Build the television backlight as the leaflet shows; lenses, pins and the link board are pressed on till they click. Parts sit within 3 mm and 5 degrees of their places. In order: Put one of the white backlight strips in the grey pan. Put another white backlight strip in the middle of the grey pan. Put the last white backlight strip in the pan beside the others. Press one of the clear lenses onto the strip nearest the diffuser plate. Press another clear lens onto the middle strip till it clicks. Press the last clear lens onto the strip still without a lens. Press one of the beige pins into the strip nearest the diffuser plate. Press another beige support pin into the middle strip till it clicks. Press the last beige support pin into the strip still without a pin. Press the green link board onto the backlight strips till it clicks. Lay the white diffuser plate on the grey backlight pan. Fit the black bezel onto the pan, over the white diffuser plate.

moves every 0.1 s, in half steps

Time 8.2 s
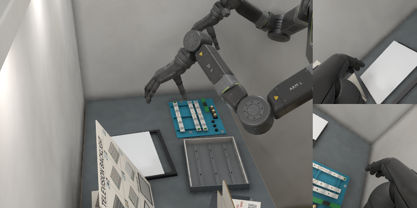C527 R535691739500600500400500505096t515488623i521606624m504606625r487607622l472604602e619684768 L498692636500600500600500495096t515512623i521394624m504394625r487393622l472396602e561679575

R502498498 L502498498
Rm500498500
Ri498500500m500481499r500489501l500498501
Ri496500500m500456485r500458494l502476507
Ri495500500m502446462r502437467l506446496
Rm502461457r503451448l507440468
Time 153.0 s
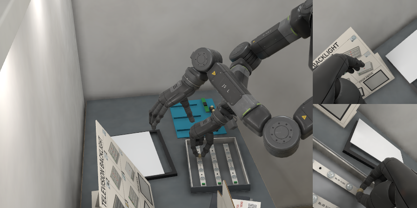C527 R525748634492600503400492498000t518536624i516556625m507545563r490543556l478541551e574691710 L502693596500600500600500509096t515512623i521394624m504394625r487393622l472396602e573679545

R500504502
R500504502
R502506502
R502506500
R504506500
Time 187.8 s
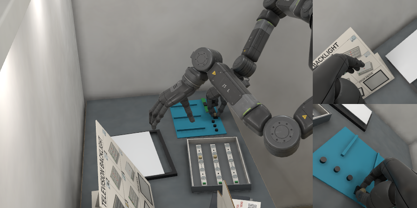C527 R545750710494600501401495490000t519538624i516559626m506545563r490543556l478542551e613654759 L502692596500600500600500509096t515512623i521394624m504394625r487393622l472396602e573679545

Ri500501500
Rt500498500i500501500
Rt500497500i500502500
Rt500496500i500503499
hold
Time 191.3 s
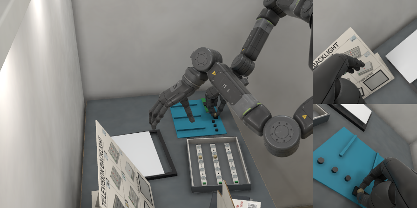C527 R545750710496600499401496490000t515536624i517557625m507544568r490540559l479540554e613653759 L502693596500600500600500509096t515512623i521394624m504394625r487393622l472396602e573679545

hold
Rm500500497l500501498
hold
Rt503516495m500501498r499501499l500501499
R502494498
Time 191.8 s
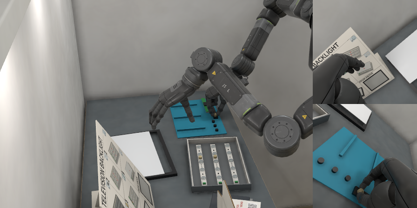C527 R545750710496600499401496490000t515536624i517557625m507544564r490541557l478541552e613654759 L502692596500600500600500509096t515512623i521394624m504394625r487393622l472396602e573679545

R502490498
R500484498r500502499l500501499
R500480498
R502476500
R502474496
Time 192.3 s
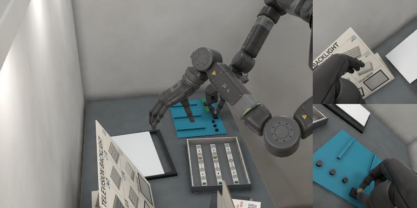C527 R545746710496600499401495490000t516536624i517557625m507545563r490543556l478542551e614651759 L502693596500600500600500509096t515512623i521394624m504394625r487393622l472396602e573679545

R503462484
R504450466
R507452432500502500500
R507468398500504500500e459538485
R511484374500504500500
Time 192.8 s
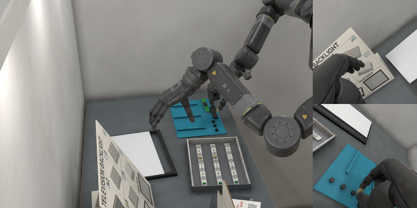C527 R546737696496600499400495492000t516536624i517557625m507545563r490543556l478542551e612652759 L502692596500600500600500509096t515512623i521394624m504394625r487393622l472396602e573679545

R510492368500504500500
R512496369500506500500
R512498367
R512498367500504500500e418594414
R514498369502504500500e419588402
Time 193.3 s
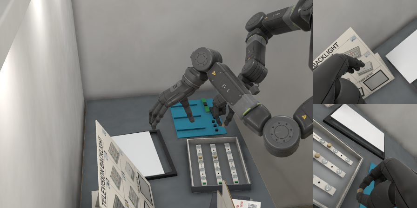C527 R548737664496600499400496495000t516536624i517557625m507545563r490543556l478542551e594674745 L502692596500600500600500509096t515512623i521394624m504394625r487393622l472396602e573679545

R512500367502506500500e422584388
R511506372
R511516384500504500500
R511524407500504500500
R508534440
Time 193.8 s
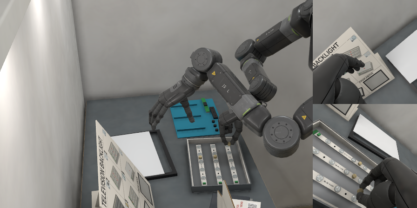C527 R551740637496600500400496499000t516536624i517557625m507545563r490543556l478542551e581692719 L502693596500600500600500509096t515512623i521394624m504394625r487393622l472396602e573679545

R504540470e498520470
R503530492
Rt504516494
hold
hold
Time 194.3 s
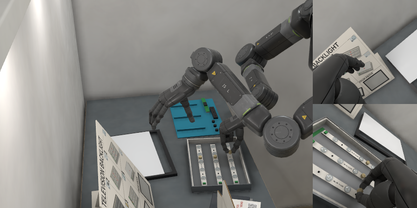C527 R551745635496600500400496499000t518536624i517557625m507545563r490543556l478542551e581695715 L502693596500600500600500509096t515512623i521394624m504394625r487393622l472396602e573679545

hold
hold
Rt500516494
R502498502
hold
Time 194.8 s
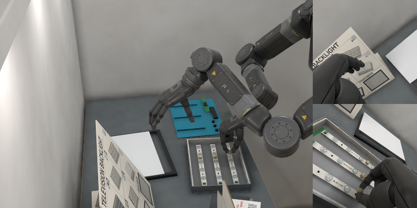C527 R551745635496600500400496499000t517536624i517557625m507545563r490543556l478542551e581695715 L502693596500600500600500509096t515512623i521394624m504394625r487393622l472396602e573679545

hold
hold
R502502498502500502500t501519493i502481492
R504506498506500504500t502524490i503476488
R504508500506500504500i504475488
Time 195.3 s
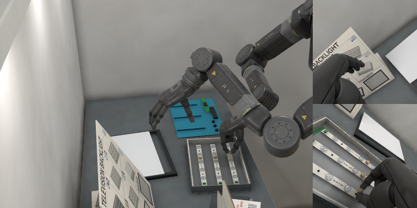C527 R551746635494600502400494499000t517536624i517556625m507545563r490543556l478542551e581695714 L502693596500600500600500509096t515512623i521394624m504394625r487393622l472396602e573679545

R504506500506500502500t502525489
Ri504475488
hold
R502498500
hold
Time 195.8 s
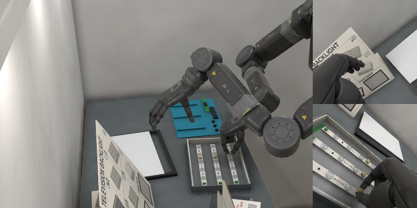C527 R551747635494600504400494499000t517536624i516557625m507545563r490543556l478542551e581696713 L502693596500600500600500509096t515512623i521394624m504394625r487393622l472396602e573679545

hold
R504500498t502528488i506472486
R506504498498500502500t502528487i506471485
R504504498
R502504502
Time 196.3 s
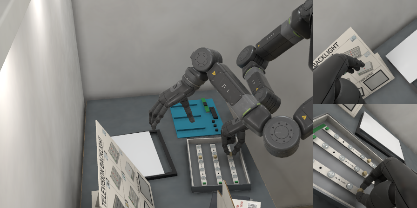C527 R552748635493600503400493499000t517536624i516556625m507545563r490543556l478542551e581696713 L502693596500600500600500509096t515512623i521394624m504394625r487393622l472396602e573679545

R498502502500500500500
R500504502
R500504502
R502506502
hold
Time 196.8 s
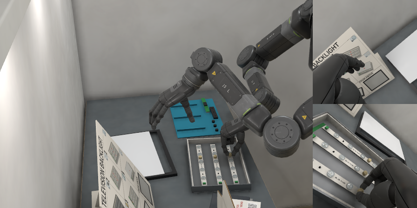C527 R551749636493600503400493499000t517537624i516557625m507545563r490543556l478542551e582696714 L502692596500600500600500509096t515512623i521394624m504394625r487393622l472396602e573679545

hold
hold
R504506502t501528487
R504510502
R504512502
R504514502
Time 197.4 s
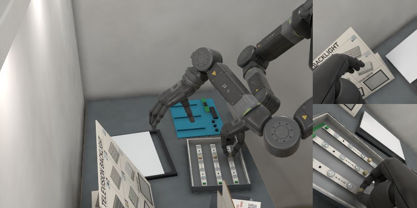C527 R551749636492600503400493499000t516537624i516557625m507545563r490543556l478542551e582696714 L502692596500600500600500509096t515512623i521394624m504394625r487393622l472396602e573679545

hold
hold
hold
R506516502
R506520502
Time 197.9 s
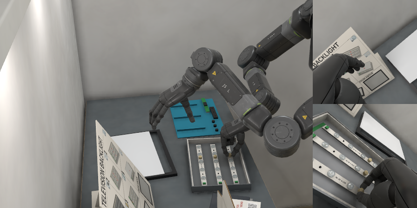C527 R551750635492600503400492499000t516537624i516557625m507545563r490543556l478542551e582697714 L502692596500600500600500509096t515512623i521394624m504394625r487393622l472396602e573679545

R508522505
R508522505
R508522505
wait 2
R506512500t503525489i505473487
R504510500t503523491i505475489
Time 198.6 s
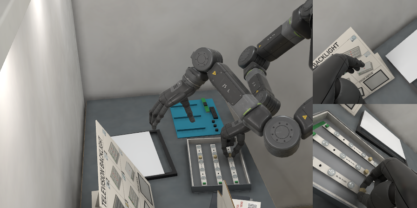C527 R551751636492600503400492499000t515537623i516557625m507545563r490543556l478542551e583697714 L502692596500600500600500509096t515512623i521394624m504394625r487393622l472396602e573679545

R504506500t502521492i504477490
R502502500t502520492i504478490
R502502498t502519493i504479491
R502502496t502518493
R502502496i504480492
